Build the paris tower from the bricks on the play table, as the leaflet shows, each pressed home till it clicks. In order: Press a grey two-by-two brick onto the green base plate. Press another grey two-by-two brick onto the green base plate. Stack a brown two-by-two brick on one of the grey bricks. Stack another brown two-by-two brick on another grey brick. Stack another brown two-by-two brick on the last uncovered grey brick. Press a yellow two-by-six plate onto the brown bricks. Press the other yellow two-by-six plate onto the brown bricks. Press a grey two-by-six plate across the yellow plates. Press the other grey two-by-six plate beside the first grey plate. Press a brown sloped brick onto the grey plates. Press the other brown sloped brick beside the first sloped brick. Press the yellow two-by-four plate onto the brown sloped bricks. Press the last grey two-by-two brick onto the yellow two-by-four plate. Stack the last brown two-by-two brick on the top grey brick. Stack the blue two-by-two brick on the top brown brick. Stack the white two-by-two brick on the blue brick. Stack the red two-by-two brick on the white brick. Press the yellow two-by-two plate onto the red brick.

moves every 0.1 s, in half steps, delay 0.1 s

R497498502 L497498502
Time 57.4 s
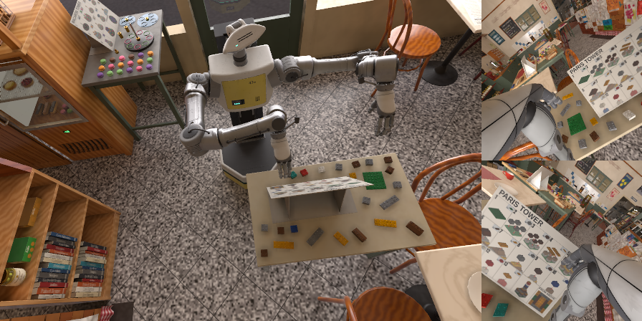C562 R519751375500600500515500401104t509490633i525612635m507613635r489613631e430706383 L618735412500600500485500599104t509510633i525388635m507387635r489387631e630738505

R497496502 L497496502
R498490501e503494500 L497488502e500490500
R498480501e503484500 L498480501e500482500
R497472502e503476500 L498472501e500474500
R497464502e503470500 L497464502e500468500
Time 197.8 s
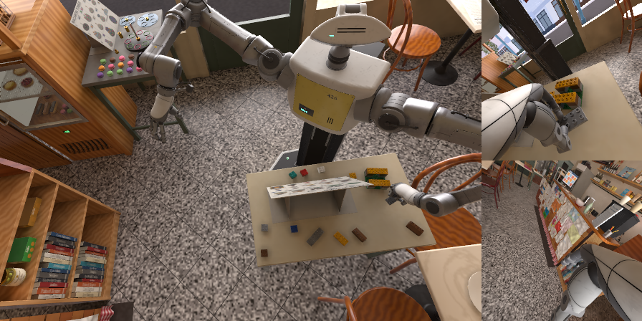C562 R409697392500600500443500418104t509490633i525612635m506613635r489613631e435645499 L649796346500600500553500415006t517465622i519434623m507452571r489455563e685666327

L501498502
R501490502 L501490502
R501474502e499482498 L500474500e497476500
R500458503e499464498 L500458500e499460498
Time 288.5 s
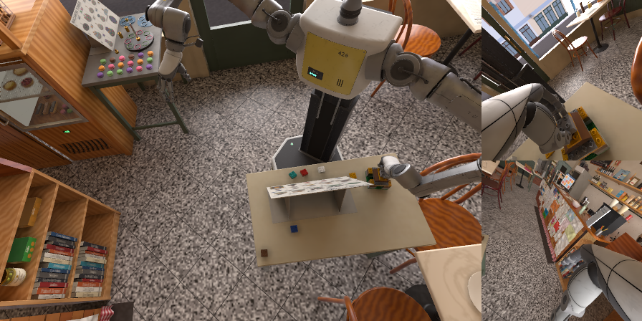C562 R419678424500600500442500418104t509490633i525612635m506613635r489613631e447627531 L640789375500600500492500400026t515470633i526429635m508429635r489453560e680669339

L498508501t501469488
L501512502t501469488
L501514502t501469488
L500516500t501469489
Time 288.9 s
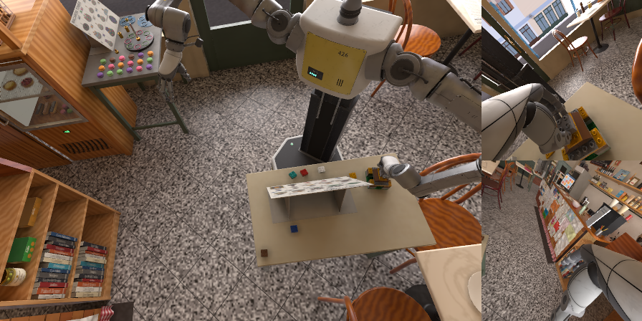C562 R419678424500600500442500418104t509490633i525612635m506613635r489613631e447627531 L640789376500600500492500400025t515471633i526430635m508429634r489453560e680670339

Lt503468489
Lt503468489
Lt503468489
Lt503468489
L502510499t503468489
L502506499t503468489
L500500500t503468489
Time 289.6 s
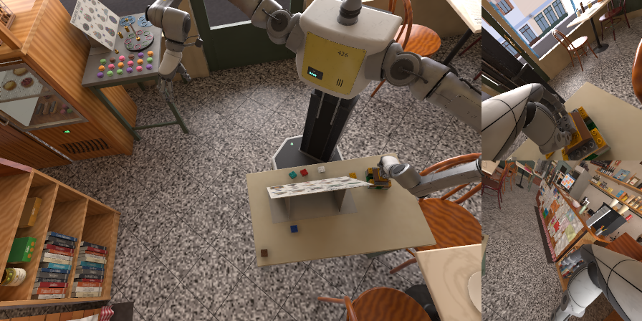C562 R419678424500600500442500418104t509490633i525612635m506613635r489613631e446627531 L640789376500600500492500400026t515471633i526430635m508429634r489453560e680670339

L500496500t503468489
L500494500t503468488i497516495
L501492502t503469488
Lt503469488m498515494
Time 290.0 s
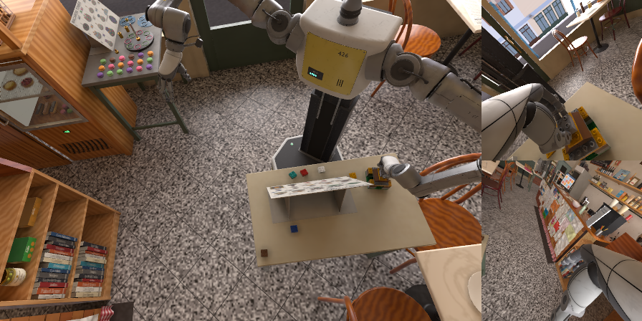C562 R419678424500600500442500418104t509490633i525612635m506613635r489613631e447627531 L640788375500600500491500400026t515471634i525429635m508429635r489453560e680669339

Lt503469489
Lt503469489
Lt503469489
Lt503469489
Lt503469489
